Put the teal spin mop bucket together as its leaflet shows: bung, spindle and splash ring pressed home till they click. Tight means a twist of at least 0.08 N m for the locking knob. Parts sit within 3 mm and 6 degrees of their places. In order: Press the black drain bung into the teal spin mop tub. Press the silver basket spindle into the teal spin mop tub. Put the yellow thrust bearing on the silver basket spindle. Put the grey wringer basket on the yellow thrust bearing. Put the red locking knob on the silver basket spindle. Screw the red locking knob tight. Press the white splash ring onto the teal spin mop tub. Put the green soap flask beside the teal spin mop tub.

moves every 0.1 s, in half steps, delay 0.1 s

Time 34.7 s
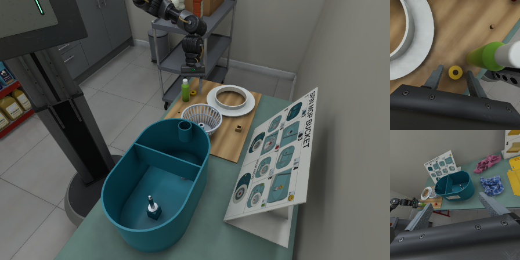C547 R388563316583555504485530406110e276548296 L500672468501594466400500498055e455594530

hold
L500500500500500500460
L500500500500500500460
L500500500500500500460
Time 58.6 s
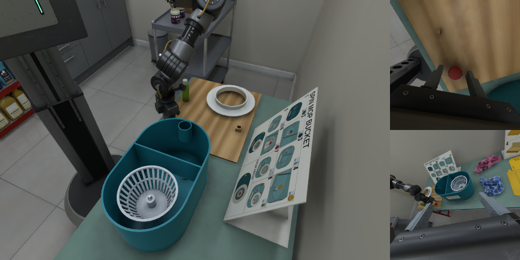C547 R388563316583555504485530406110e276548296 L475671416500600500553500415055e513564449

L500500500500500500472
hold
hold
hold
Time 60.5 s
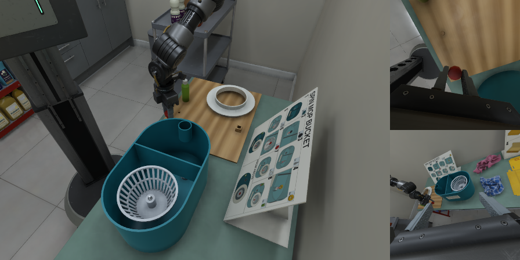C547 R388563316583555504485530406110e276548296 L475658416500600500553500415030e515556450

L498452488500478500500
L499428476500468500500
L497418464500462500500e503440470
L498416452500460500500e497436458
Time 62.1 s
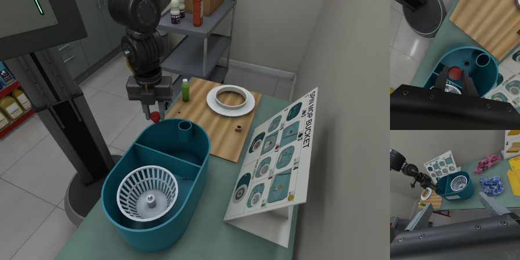C547 R387562316583555504485530406110e276548296 L473616365500600500600500504030e502522412

L497496402500458500500
L495502402500458498500
L495510404498458498500
L495518406498460498500
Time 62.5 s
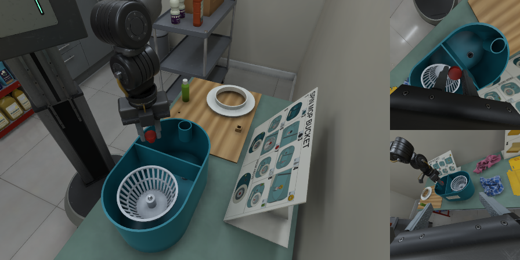C547 R388563316583555504485530406110e276548296 L472616347500600501596500529030e495524401

L497524406498460500500
L495536410498460500500
L497548418498458498500
L498562438498462498500
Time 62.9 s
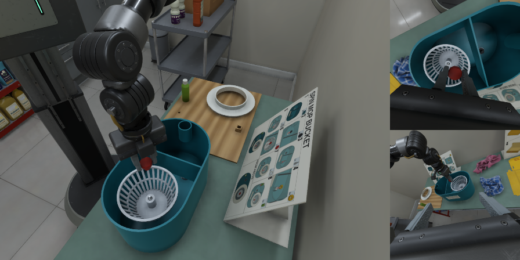C547 R388563316583555504485530406110e276548296 L471621329499600501584500555030e483531387

L499572458498468498500
L501566482498480498500
L502552496
L502530502
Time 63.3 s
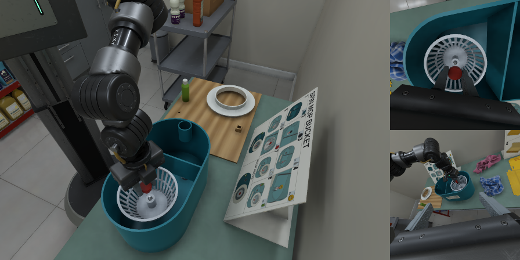C547 R387563316583555504485530406110e276548296 L470634322500600500571500570030e472542379

hold
hold
hold
L500512500
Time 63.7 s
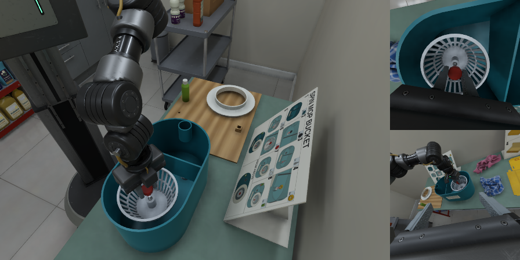C547 R387563316583555504485530406110e276548296 L470637322500600500571500570030e472545379

L500524500
L500528502
L500524500
L500520500500500500500
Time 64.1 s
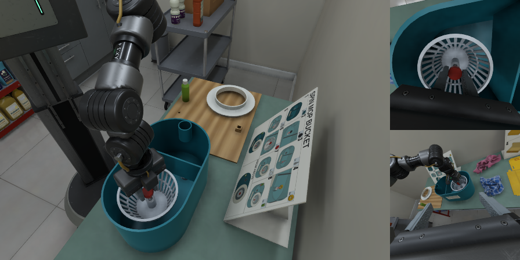C547 R388563316583555504485530406110e276548296 L470641322500600500572500570030e471548378

L500518500
L500512500
hold
hold
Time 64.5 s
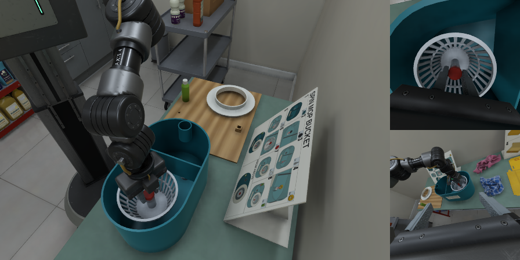C547 R387562316583555504485530406110e276548296 L470643322500600500571500570030e470550378

hold
L500504500500544500500
L500504500500590500500
L500504500500618500500e496472494
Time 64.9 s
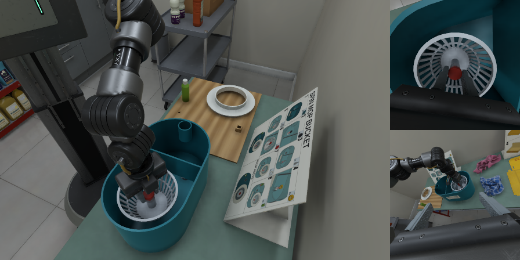C547 R387562316583555504485530406110e276548296 L470643322500600500588500548030e470549378

L500504500502620500500
L498504500502620500500e492488496
L498504500500618500500
L498504500500620502500e502502502
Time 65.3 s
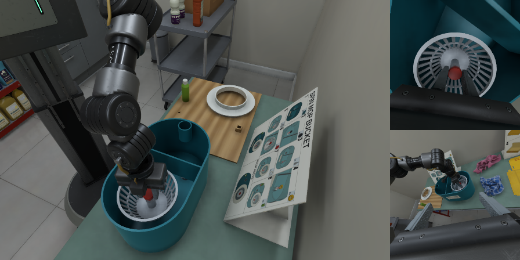C547 R387563316583555504485530406110e276548296 L471643322501600500595500470030e469545377

L498504500500620502500e502506500
L498504500500618500500e502508500
L498504500500618500500e500502500
L498502500502618500500e496504500
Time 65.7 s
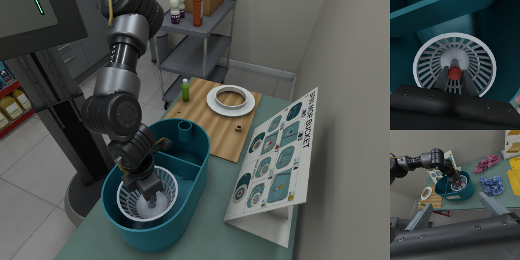C547 R388562316583555504485530406110e276548296 L471643322500600500544500410030e469545377

L498502500502618500500
L498502500500618502500e502504500
L498502502500618502500
L498502502502618500500e498504500
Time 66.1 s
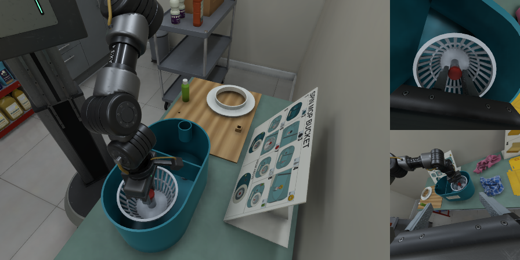C547 R387562316583555504485530406110e276548296 L471643322500600500474500403030e469545377

L498502502502618500500e496504498
L498502500502616500500e496510500
L498502502500618500500
L500502502500618500500e502500500
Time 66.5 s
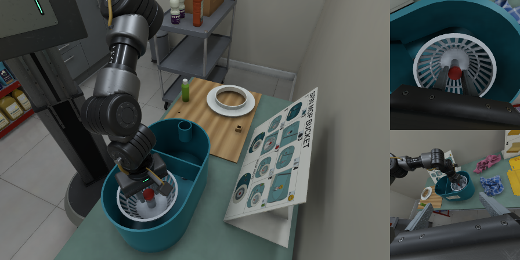C547 R388563316583555504485530406110e276548296 L470644322500600500413500451030e469545377

L500502502500620500500e500502500
L500502500502618500500e496510500
L500502500502616500500
L500502502500616500500e502500500
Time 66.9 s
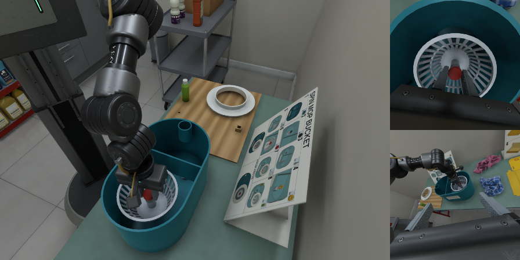C547 R387563316583555504485530406110e276548296 L470644322500600500408500539030e469545377

L500502500500618500500e502500502
L500502500500618502500e502502500
L500502500500618500500
L500502500500618500500
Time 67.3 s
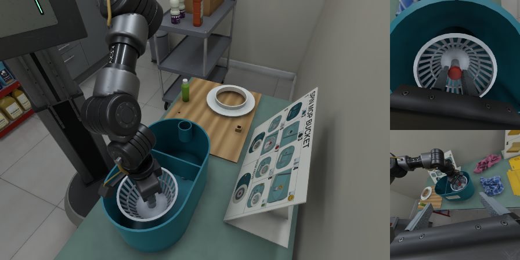C547 R387563316583555504485530406110e276548296 L470644322500600500456500590030e469545377

L500502500502610500512
L500502500502574500500
hold
hold
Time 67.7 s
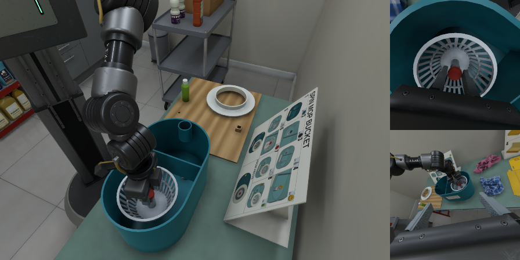C547 R387563316583555504485530406110e276548296 L470644322500600501517499599042e467541376

hold
hold
hold
L500498500500454500500
L500500500500408500500
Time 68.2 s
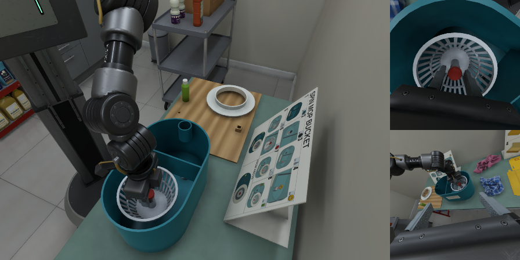C547 R388562316583555504485530406110e276548296 L470644322500600501517499599042e467541376

L502500500500380500500
L502502502500378500500
L500500502500378500500
L498500502500378498500
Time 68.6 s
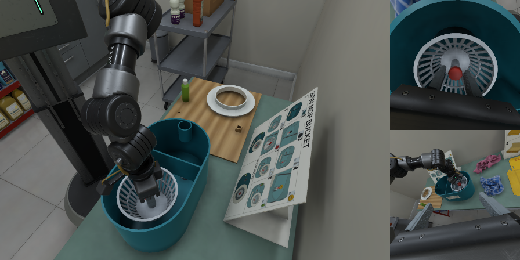C547 R388563316583555504485530406110e276548296 L470644322500600500449499586042e469545377

L500498500500378498500
L500500500500378498500
L502500500500378500500
L500502502500378500500
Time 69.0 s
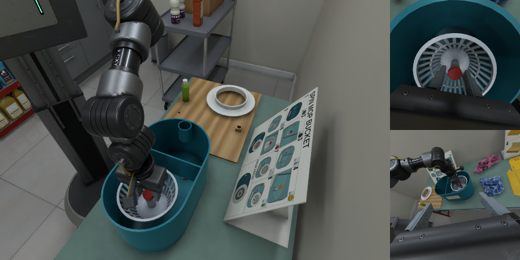C547 R387563316583555504485530406110e276548296 L470644322500600500400500509042e470552378

L500500502500378500500e502508502
L500500500500378498500e498500500
L500498500500380498500e500494500
L498500500500378500500e500500500
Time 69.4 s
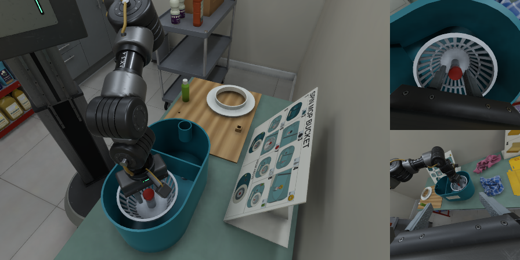C547 R388563316583555504485530406110e276548296 L471644322500600500427500431042e470553378

L500500500500378500500e500500500
L500500500500378500500e500502502
L500500500500378500500e500500500
L500498500500378500500e500498500
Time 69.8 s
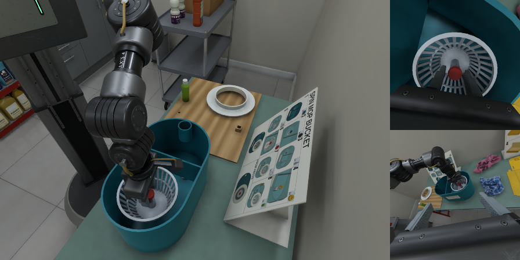C547 R387563316583555504485530406110e276548296 L470644322500600500492500400042e470553378

L500500500500378500500e500500500
L500500500500378498500e498502500
L500500502500380500500e500500498
L500500502500378500500e502498500
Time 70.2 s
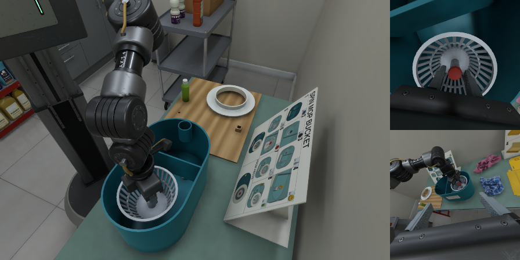C547 R388563316583555504485530406110e276548296 L470644322500600500575500434042e470553378

L500500502500376500500e502498500
L500500500500384500500
L502498500500424500500
L500500500500468500500
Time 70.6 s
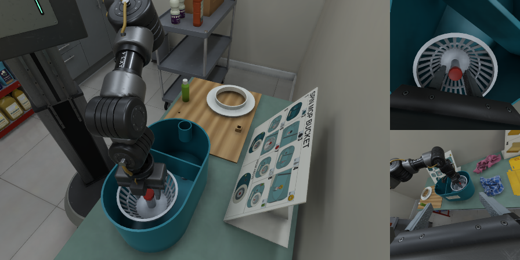C547 R388562316583555504485530406110e276548296 L470644322500600500600500508042e470554379

hold
L500500500500500500484
hold
hold
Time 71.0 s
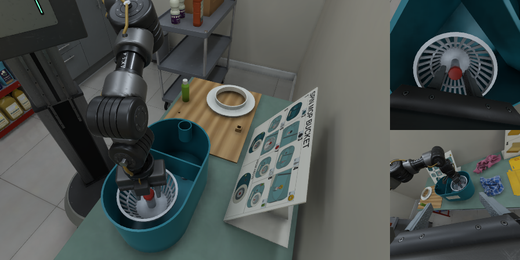C547 R388563316583555504485530406110e276548296 L470644322500600500599500515042e470554378

hold
hold
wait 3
L500500500500546500500
L500500500500594500500e500476496
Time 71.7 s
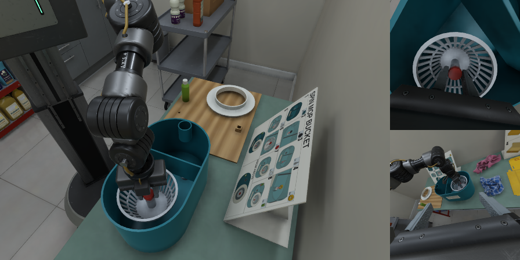C547 R388563316583555504485530406110e276548296 L470644322500600500599500515030e470554378

L500500500500622500500
L500500500500622500500
L500500500500622500500
L500500500500622500500
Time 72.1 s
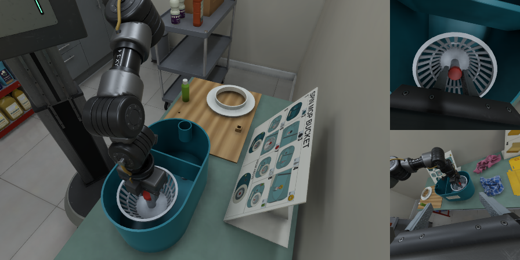C547 R387563316583555504485530406110e276548296 L470644322500600500584500446030e470550378

L500500500500620500500
L500500500500620500500e498488496
L500500500500622500500e500496498
L500500500502622500500e496502500
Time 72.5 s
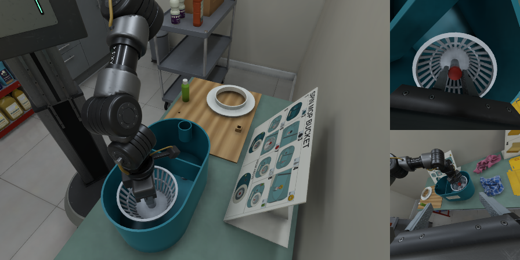C547 R388563316583555504485530406110e276548296 L470644322500600500517500401030e469546377

L500500500500622500500
L500498500500622500500e500500500
L500498500500622500500e500500500
L500498500502622500500e496506500
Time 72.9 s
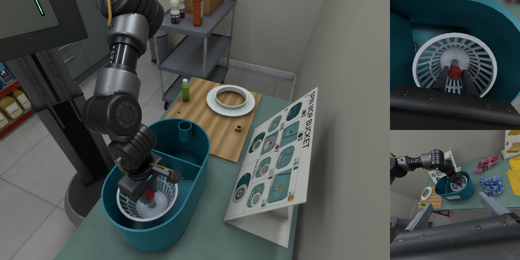C547 R388562316583555504485530406110e276548296 L470644322500600500430500429030e469545377

L500498502500622500500
L500498502500624500500e500496500
L500498502500624500500e502502500
L500498500500622500500e500504500
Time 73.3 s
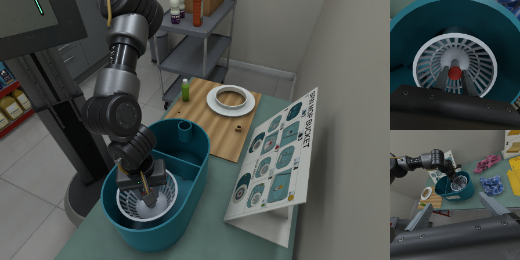C547 R388563316583555504485530406110e276548296 L470644322500600500400500494030e469545377

L500498500500622500500e500502500
L500498500500622500500e498498500
L500498500500622500500e500500500
L500498500500624500500
